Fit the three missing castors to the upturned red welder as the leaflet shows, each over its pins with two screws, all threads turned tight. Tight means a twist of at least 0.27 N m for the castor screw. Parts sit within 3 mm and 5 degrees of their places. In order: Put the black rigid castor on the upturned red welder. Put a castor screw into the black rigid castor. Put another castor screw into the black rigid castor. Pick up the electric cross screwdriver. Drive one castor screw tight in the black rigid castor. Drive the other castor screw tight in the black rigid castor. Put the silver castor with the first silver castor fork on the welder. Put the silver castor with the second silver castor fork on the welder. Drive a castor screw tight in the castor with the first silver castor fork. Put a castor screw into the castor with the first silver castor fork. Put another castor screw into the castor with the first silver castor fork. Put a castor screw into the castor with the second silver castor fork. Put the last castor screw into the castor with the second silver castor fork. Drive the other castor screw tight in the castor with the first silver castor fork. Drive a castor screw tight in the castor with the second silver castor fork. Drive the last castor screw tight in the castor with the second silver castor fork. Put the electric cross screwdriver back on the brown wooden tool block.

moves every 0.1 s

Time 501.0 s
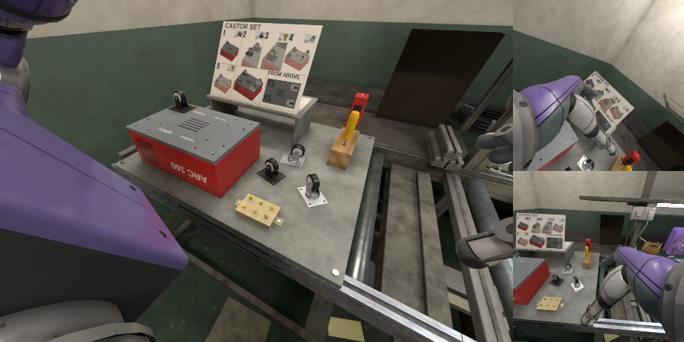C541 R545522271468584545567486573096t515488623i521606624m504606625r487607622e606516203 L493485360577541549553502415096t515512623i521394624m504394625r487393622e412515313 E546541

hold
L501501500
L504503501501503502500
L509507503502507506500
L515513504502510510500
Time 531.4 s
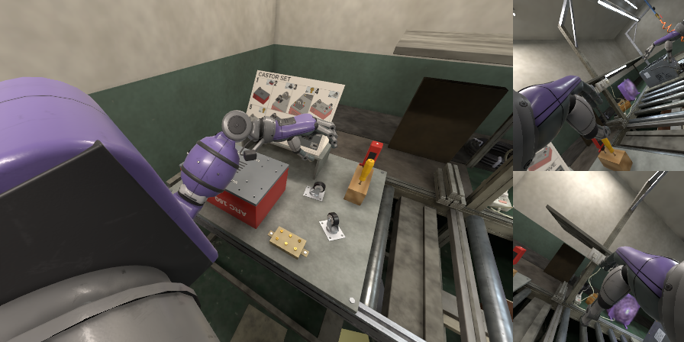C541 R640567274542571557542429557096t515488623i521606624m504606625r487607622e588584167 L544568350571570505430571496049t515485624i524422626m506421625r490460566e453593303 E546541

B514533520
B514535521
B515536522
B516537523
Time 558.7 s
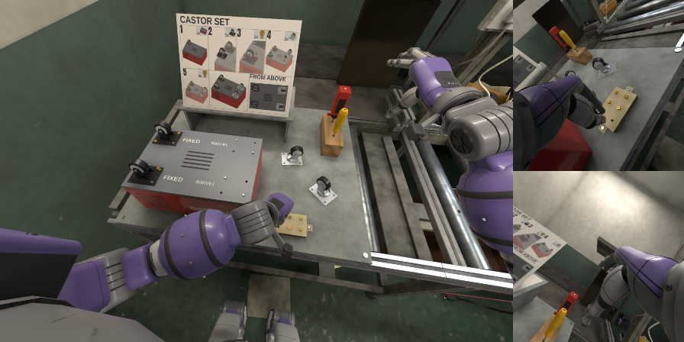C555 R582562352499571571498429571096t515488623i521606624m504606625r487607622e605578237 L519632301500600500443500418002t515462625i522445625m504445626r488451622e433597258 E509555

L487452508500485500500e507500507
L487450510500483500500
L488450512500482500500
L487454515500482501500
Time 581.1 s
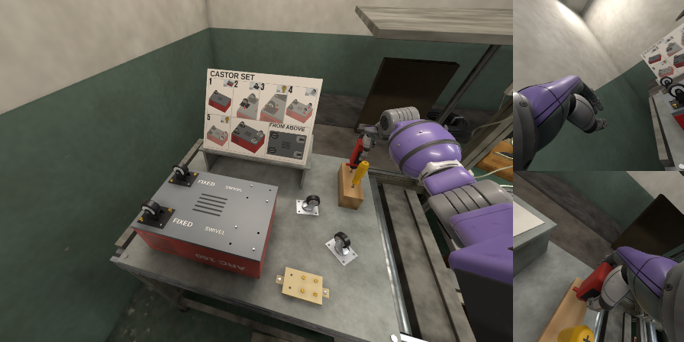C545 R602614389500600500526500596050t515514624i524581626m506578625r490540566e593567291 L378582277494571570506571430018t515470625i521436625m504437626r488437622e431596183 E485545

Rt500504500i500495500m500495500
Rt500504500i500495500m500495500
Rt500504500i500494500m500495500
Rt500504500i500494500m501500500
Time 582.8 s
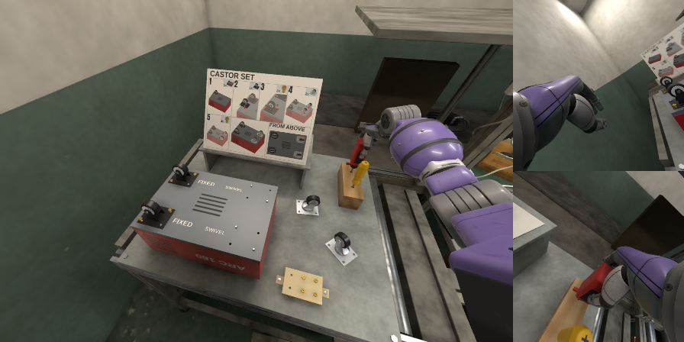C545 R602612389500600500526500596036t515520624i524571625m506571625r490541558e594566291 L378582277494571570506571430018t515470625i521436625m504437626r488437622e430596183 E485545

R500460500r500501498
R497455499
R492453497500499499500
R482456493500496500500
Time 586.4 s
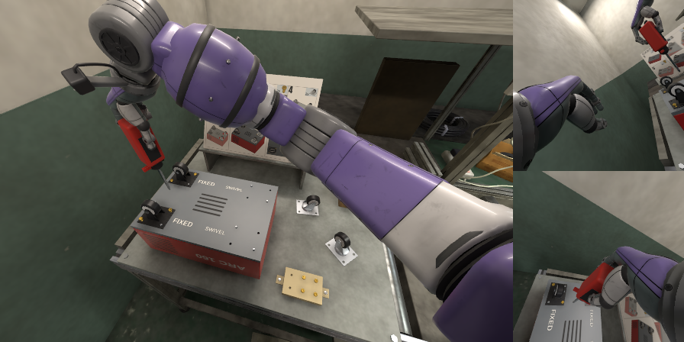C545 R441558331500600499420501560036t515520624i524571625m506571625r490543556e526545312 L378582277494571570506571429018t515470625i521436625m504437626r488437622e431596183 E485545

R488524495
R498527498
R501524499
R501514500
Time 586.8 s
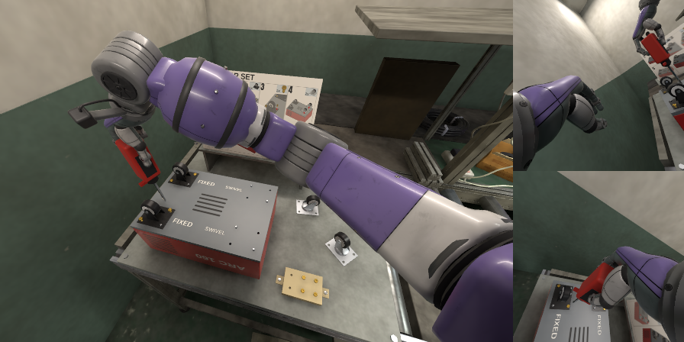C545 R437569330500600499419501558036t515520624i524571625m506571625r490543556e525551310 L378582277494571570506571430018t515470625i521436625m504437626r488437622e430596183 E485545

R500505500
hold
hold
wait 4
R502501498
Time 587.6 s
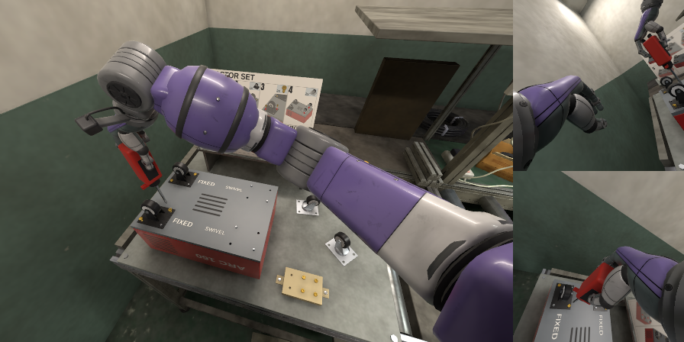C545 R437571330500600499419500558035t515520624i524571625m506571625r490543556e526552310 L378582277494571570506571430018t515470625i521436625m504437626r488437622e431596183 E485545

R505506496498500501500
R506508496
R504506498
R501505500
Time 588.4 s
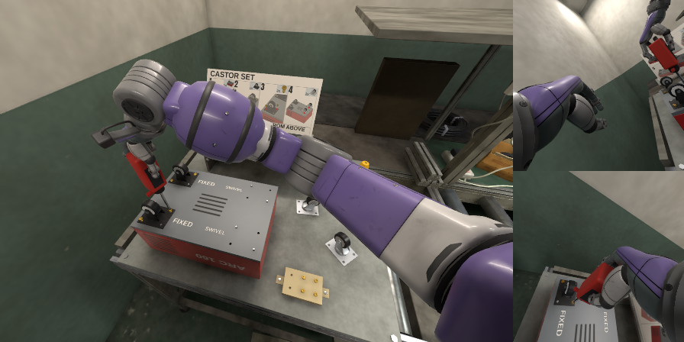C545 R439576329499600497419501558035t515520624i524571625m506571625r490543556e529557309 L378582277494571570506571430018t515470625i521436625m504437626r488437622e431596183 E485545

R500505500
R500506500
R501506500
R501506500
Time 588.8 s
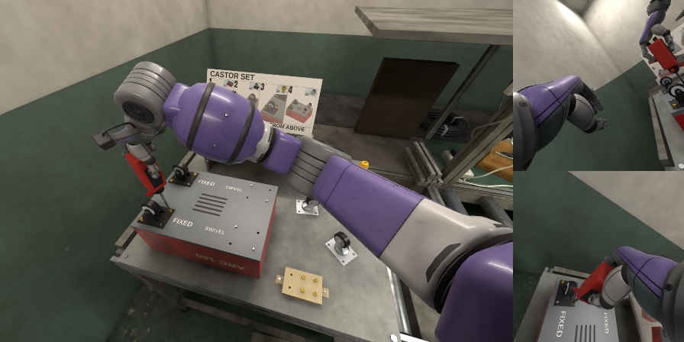C545 R439576329498600497419500558035t515520624i524571625m506571625r490543556e529557309 L377582277493571570506571430018t515470625i521436625m504437626r488437622e430596183 E485545

hold
hold
hold
hold
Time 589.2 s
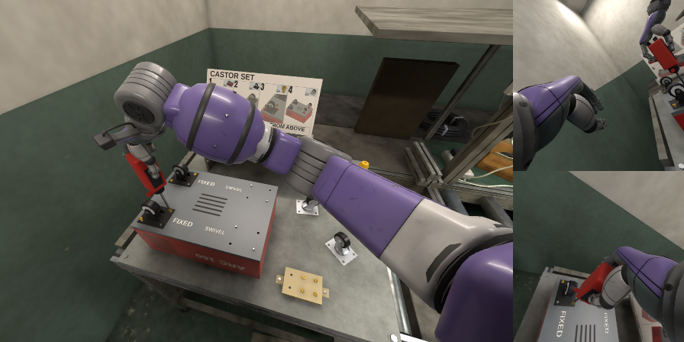C545 R439577329498600497419500558035t515520624i524571625m506571625r490543556e529557309 L378582277494571570506571430018t515470625i521436625m504437626r488437622e431596183 E485545

hold
Rt502539485m500481493
hold
hold
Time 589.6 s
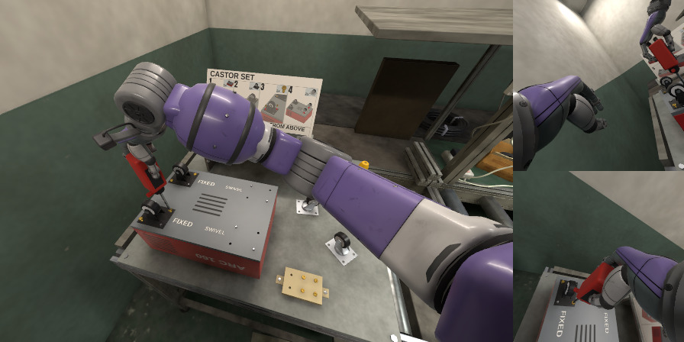C545 R439577329498600497419500558035t514520624i524571625m507571625r490543556e529557309 L378582277494571570506571430018t515470625i521436625m504437626r488437622e431596183 E485545

hold
hold
R501505500
Rt505539485
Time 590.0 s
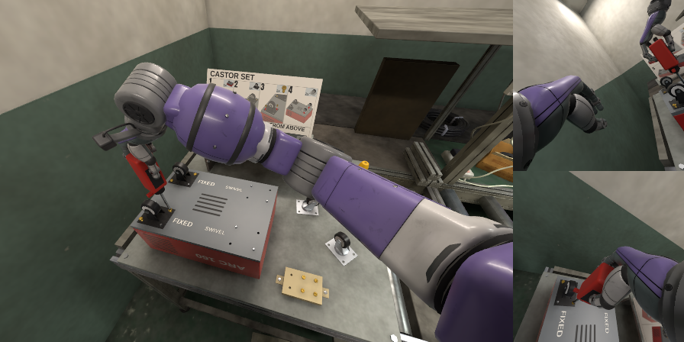C545 R439577329498600497419500558035t513520624i524570625m507571625r490543556e529557309 L378582277493571570506571430018t515470625i521436625m504437626r488437622e430596183 E485545

hold
hold
hold
R501505500
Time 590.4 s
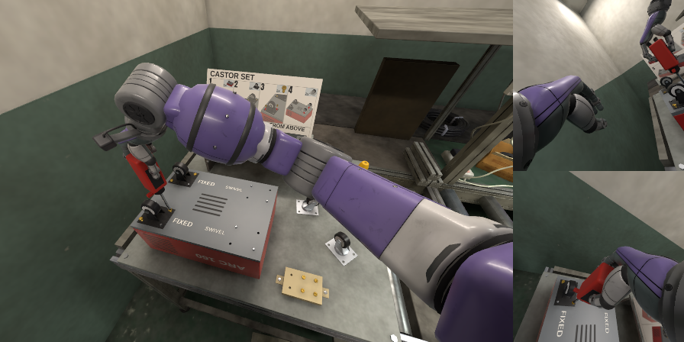C545 R439577329498600497419500558035t514520624i524571625m507571625r490543556e529557309 L378582277493571570506571430018t515470625i521436625m504437626r488437622e430596183 E485545

R501506500
hold
hold
Rt506539485
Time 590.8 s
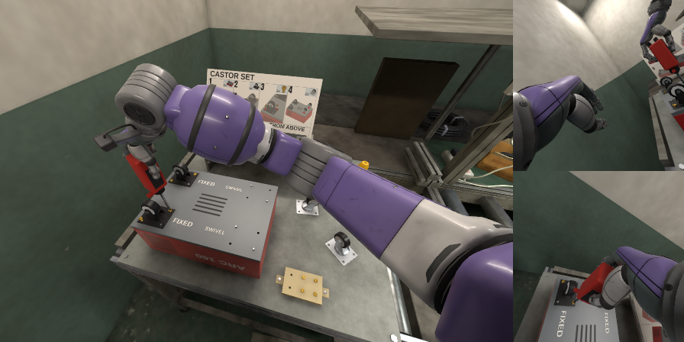C545 R439577329498600497419500558035t514520624i524571625m507571625r490543556e529557309 L378582277493571570506571430018t515470625i521436625m504437626r488437622e430596183 E485545

R500506501499501499500
hold
R501505500
hold
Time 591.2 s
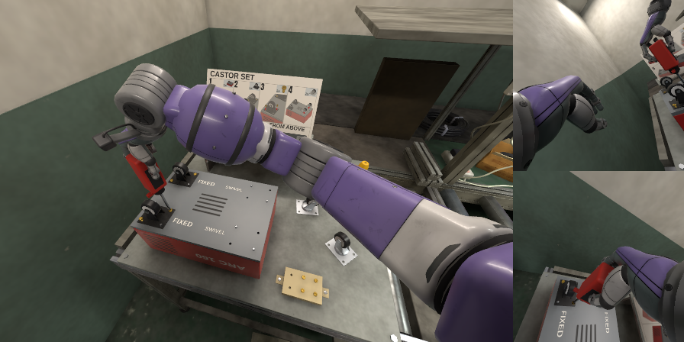C545 R439577329498600497419500559035t515520624i524571625m507571625r490543556e529557309 L378582277493571570506571430018t515470625i521436625m504437626r488437622e430596183 E485545

R501506500
R501506500500501499500
hold
hold
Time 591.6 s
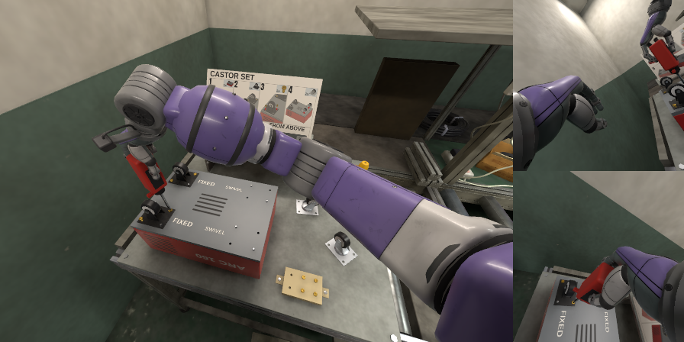C545 R439577329498600497420500559035t515520624i524571625m507571625r490543556e529558309 L378582277493571570506571430018t515470625i521436625m504437626r488437622e430596183 E485545

hold
hold
hold
R500506500499501499500
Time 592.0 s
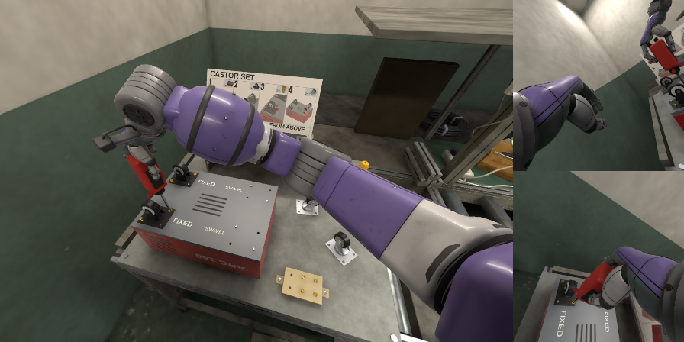C545 R439577329498600497420500559035t515520624i524571625m507571625r490543556e529558309 L378582277493571570506571430018t515470625i521436625m504437626r488437622e430596183 E485545

hold
hold
R501506500
hold
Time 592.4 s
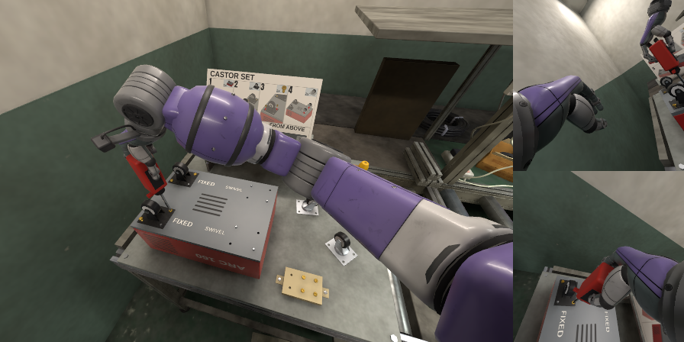C545 R439578329498600497420501560035t515520624i524571625m507571625r490543556e528558309 L378582277493571570506571430018t515470625i521436625m504437626r488437622e430596183 E485545

hold
R501506500500501500500t506539485
hold
R502506501499502499500t511540485i497482495
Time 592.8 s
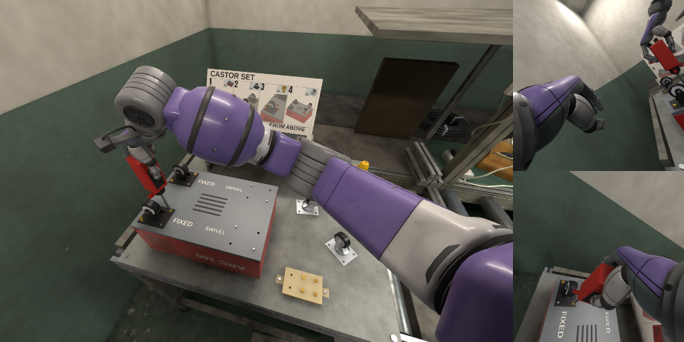C545 R439578329498600497420500560035t510520624i525569625m508572625r490544556e529558309 L378582277494571570506571430018t515470625i521436625m504437626r488437622e431596183 E485545

hold
R500499501500500500500t514540485m497479493
hold
Rt516540485r500499499
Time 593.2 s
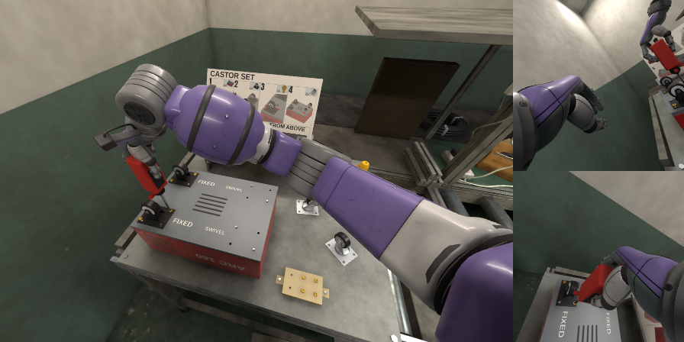C545 R439577328498600496418501558035t509520624i525568625m509572625r490544557e529558309 L378582277494571570506571430018t515470625i521436625m504437626r488437622e431596183 E485545

hold
Rt517541484m497479492
hold
R500500501501497500500t518534489i497487496m497483494
R500500501501490500500t517525493i497491497m497487496
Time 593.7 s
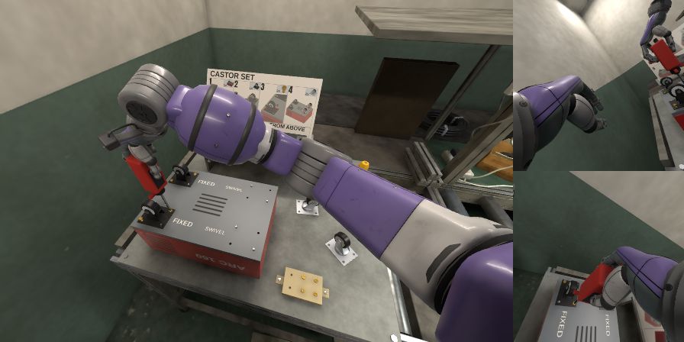C545 R439577329498600496415500553036t511520624i525569625m508572625r490544556e529558309 L378582277493571571506571430018t515470625i521436625m504437626r488437622e431596183 E485545

R499500502500485500500t514520496i497493498m497490497
R498500502500483500500t510516497i498494499m498491498
R498500501500483500500t507513498i499495499m499493498
R499500501500483500500t504511498i499495499m500495499
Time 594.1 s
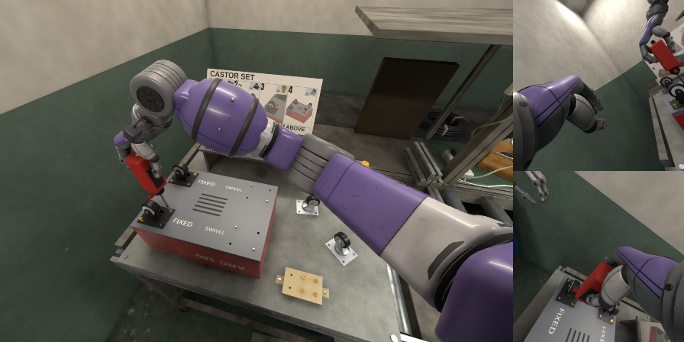C545 R438577329499600496404500528037t519519624i523572626m506571625r490543556e530556310 L378582277493571570506571430018t515470625i521436625m504437626r488437622e431596183 E485545

R499500500500487500500t501509499i500495499m500497499
R499500500500494500500t498508499i500495499r500500501
Rt497507499
Ri500496499m500498499r500499502
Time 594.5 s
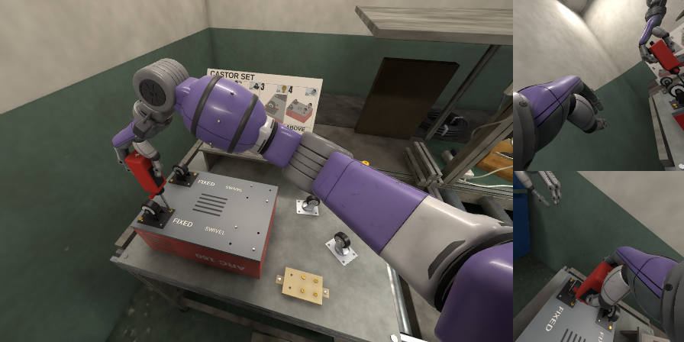C545 R438577329500600496402500520038t518518624i523572626m506571625r490543556e529555310 L378582277493571570506571430018t515470625i521436625m504437626r488437622e431596183 E485545

Rt499507499r500499502
Rt499518496i499492498m500493498r500499502
Rt501530492i498485497m500486496
Rt502540485i498480494m499481493
Ri498479494r500501498
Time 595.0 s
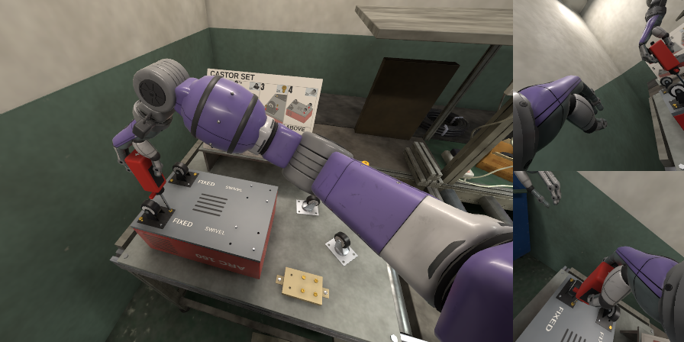C545 R438577329500600496402500520036t516520624i523571626m506571625r490542559e529555310 L378582277494571570506571430018t515470625i521436625m504437626r488437622e431596183 E485545

R500499500500498500500t503540486m499481493
R500499500500495500500r500501498
R500494500499493500500t503539485
R499486500499491500500
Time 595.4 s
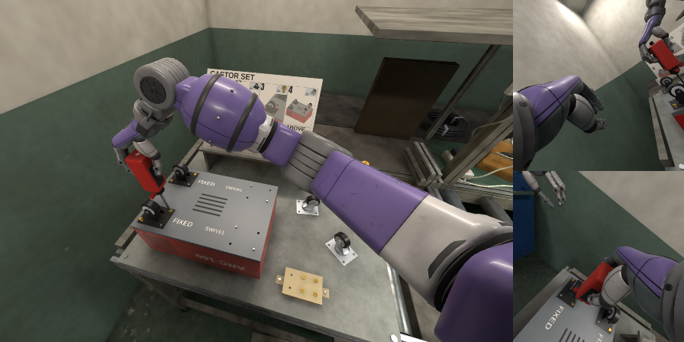C545 R438577329500600495401501513036t516520624i523571626m505571625r490543556e528555310 L378582277494571570506571430018t515470625i521436625m504437626r488437622e431596183 E485545

R499470500500493500500
R501458502500497500500
R499456501500501500500
R494462498500506500500t502539485
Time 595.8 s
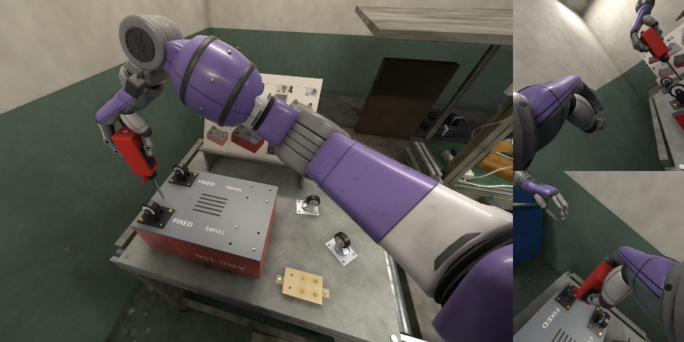C545 R438561330500600495400501508035t516521624i523571626m505571625r490543556e525545312 L378582277493571571506571430018t515470625i521436625m504437626r488437622e431596183 E485545

R488476495500511499500
R483489491501515499500e491487499
R480496488502517500500e493486499
R481498488502518500500e492485499
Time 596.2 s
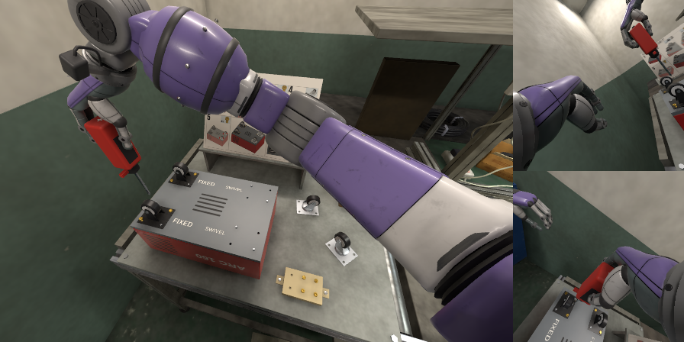C545 R431555326500600496404501528035t516521624i523571626m505571626r490543556e521538311 L378582277494571570506571430018t515470625i521436625m504437626r488437622e431596183 E485545

R480497487501518500500e489482497
R480499488501518500500e486481495
R482505490501516500500t501539485m500480492e488482495
R486519492500513500500e492488497
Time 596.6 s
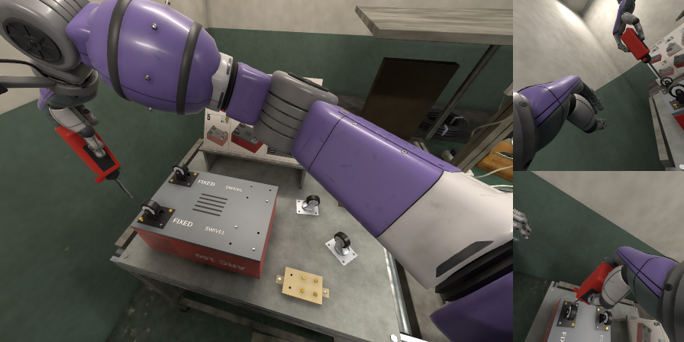C545 R422556321500600498415501552035t515521624i523571626m505571626r490543556e515531310 L378582277493571571506571430018t515470625i521436625m504437626r488437622e431596183 E485545

R492528495500508500500e498494499
R497530499e503496502
R500526501500501500500e505496503
R501522501e504497502
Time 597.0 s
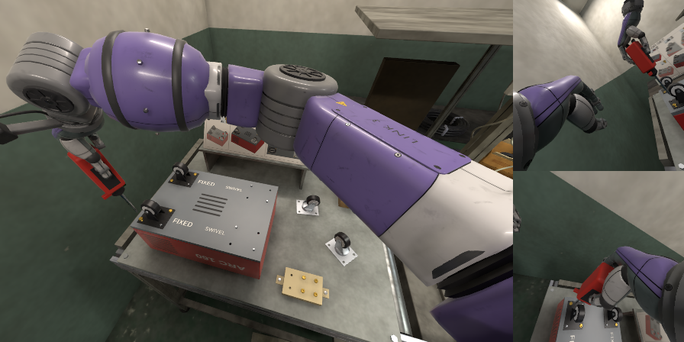C545 R420568320500600498419501559035t514521624i523571626m506571626r490543556e515528310 L378582277494571570506571429018t515470625i521436625m504437626r488437622e431596183 E485545

R501512500e503496501
R501505500e502498500
hold
hold
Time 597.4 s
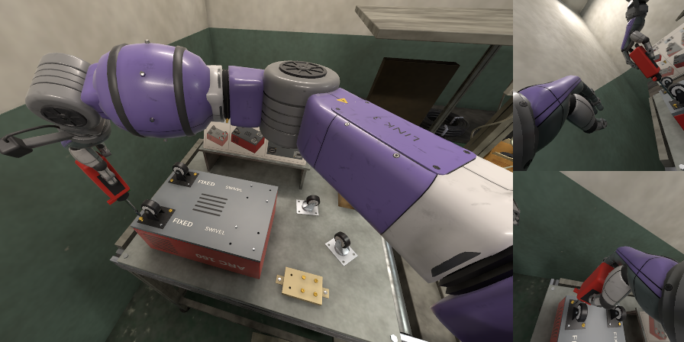C545 R420572320500600498419501559035t514521624i523571626m506571626r490543556e516528310 L378582277493571571506571430018t515470625i521436625m504437626r488437622e431596183 E485545

R500499501
hold
hold
hold
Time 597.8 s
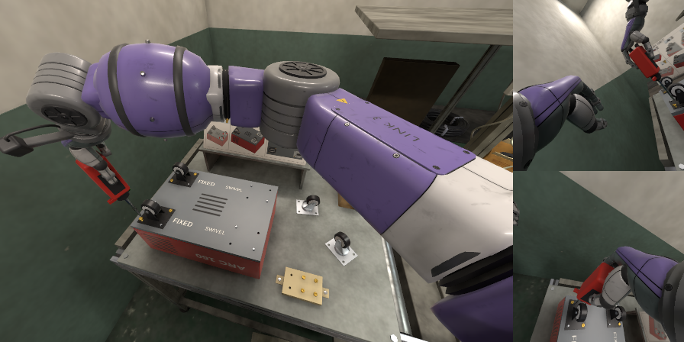C545 R420572321500600498419501559035t514521624i523571626m506571626r490543556e516528310 L378582277494571570506571430018t515470625i521436625m504437626r488437622e431596183 E485545

R500500501500500502500
R500503503499499504500
R501505504498499504500
R501505501
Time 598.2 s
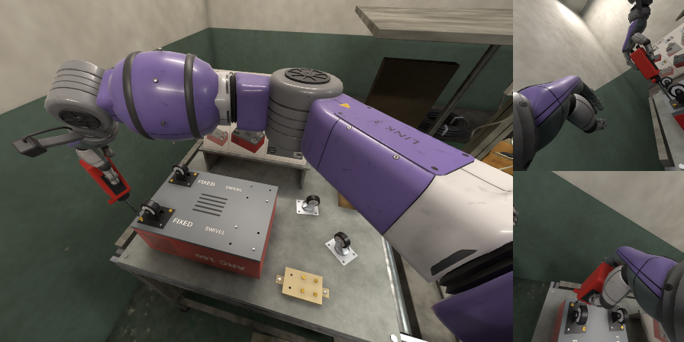C545 R420574322496600496419499558035t514521624i523571626m506571626r490543556e518530311 L378582277494571570506571430018t515470625i521436625m504437626r488437622e431596183 E485545

R500505500
R500505500
R500505500
R500505500t504539485
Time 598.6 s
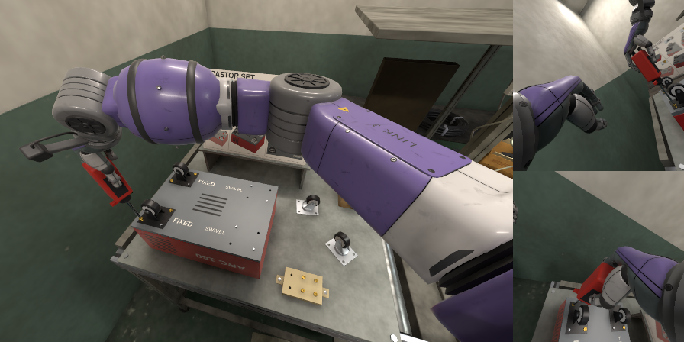C545 R420576322495600496419498558035t513521624i523571625m506571626r490543556e518532311 L378582277493571570506571430018t515470625i521436625m504437626r488437622e431596183 E485545

R500506500
R500507500
R501506500
hold
